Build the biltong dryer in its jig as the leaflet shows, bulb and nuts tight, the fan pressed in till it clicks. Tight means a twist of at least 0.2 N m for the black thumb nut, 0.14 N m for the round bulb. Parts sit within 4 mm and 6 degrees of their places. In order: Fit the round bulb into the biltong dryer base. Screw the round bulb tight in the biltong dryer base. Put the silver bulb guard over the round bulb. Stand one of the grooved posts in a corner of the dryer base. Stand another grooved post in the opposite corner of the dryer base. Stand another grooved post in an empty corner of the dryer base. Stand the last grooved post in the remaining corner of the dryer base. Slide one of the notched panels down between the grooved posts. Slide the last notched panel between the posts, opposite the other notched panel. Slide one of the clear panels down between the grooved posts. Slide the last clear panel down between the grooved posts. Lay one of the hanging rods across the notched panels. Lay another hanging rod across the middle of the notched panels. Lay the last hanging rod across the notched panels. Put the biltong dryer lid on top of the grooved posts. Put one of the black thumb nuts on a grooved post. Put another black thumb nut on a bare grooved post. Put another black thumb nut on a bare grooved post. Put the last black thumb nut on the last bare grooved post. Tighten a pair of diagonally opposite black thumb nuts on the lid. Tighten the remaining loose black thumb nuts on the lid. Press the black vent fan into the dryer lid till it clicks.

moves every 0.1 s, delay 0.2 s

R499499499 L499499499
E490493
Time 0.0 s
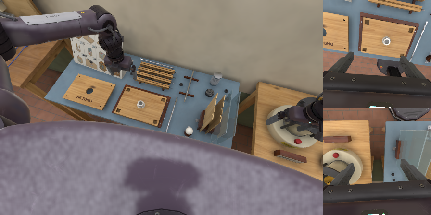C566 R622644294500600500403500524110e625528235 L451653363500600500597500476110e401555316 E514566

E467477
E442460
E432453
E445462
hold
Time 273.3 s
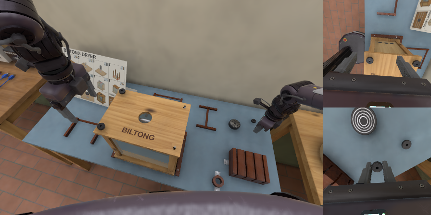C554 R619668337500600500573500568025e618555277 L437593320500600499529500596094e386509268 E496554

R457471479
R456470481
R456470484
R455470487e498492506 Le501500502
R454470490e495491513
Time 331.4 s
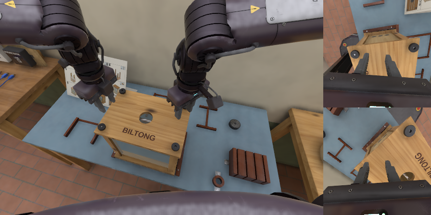C554 R516600317499600500422500438038e585510296 L453600330500600500543500590038e400509283 E496554

R495498480499482500506 L506498519501482500500
R495498480500483500500 L506497519501482500500
R495498480500483500500 L506498519500482500500
R495498481500483500500 L506498519500482500500
R495499481500483500500 L506498519501482500500
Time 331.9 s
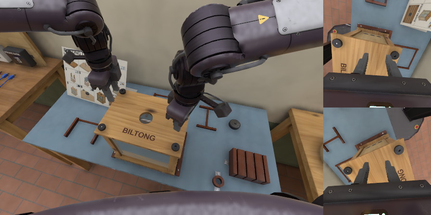C554 R512600306500600500446500416038e583508295 L456599341500600500510500600044e407511289 E496554

R495499481500483500500e495494498 L506498518501483500500
R495498480500483500500 L506498516500484500500
R495498481500483500500 L503498509500490500500
R495498483499485500500 L501499502
R497499489499491500500
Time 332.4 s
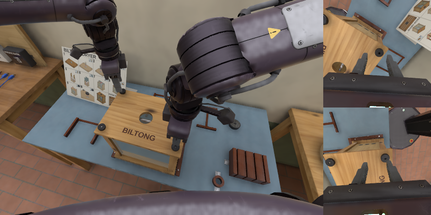C554 R510599296500600500477500403044e580505294 L459599351500600499478501598044e414513294 E496554

hold
hold
hold
hold
hold
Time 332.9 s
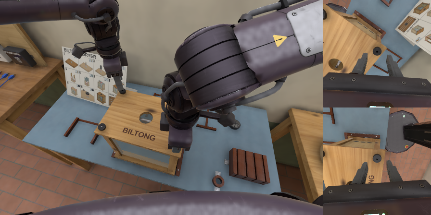C554 R508599293500600499488499401044e579504295 L459599351500600499477500597044e414513294 E496554

R500499498 L499499498
hold
hold
hold
R500502499501500500500 L500501499501500500500
R500503499501496500500 L500503499501496500500
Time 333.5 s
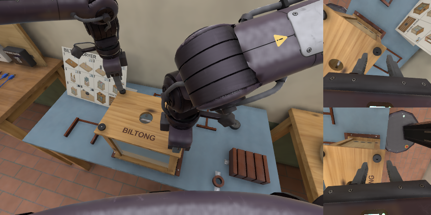C554 R508598293500600499488499401044e580504295 L459599351500600500477500597044e413513294 E496554

R500503498501477500500 L500503498500478500500e504499501
R501502498500456500500e498495497 L500502499500459500500e504499501
R501502498500447500500 L501501499501451500500e501503503
R500501499500446500500 L501501498500449500500e501503502
R500501499500446500500 L500502499500448500500e502503502
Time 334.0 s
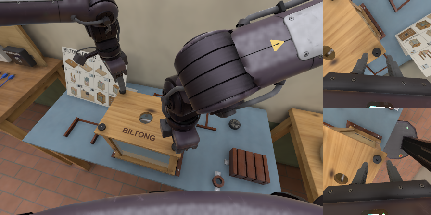C554 R509600293500600500532500405044e579503294 L459600351500600500440500580044e413513294 E496554

R500502499500446500500 L500501499501448500500e502501502
R500502499501445500500 L500501499501448500500e501502502
R500501499501445500500 L500501499500448500500e502502502
R500501498500445500500 L500502498500448500500
R501501499500446500500e498495496 L500501499500449500500e502501502
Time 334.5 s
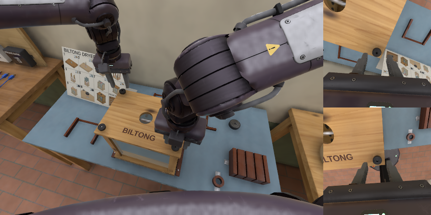C554 R509601293500600501598500479044e577500292 L459601351500600500400500494044e413514294 E496554

R500502499500446500500 L500502499500449499500
R500501499500446500500e496494495 L501501499500449500500e503500501
R500501499500445500500 L500502498500448500500
R501501499500445500500e496494495 L501500498501448500500e502501502
R500502499500446500500 L500502498500449500500e502501502
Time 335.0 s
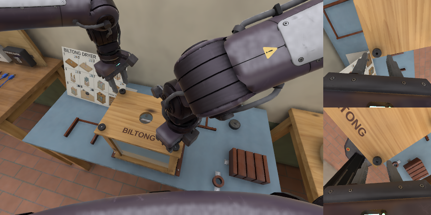C554 R509602293500600500560500580044e575496289 L459602351500600500458500409044e413515295 E496554

R500502499500446500500 L500501499500449500500e503501502
R500502499500446500500 L500502499500448500500e502502502
R500501498500445501500 L500501499500448500500e501504502
R500501499500446501500 L500501499500449500500e502502502
R501501499500446500500 L500501499500449500500e502502502
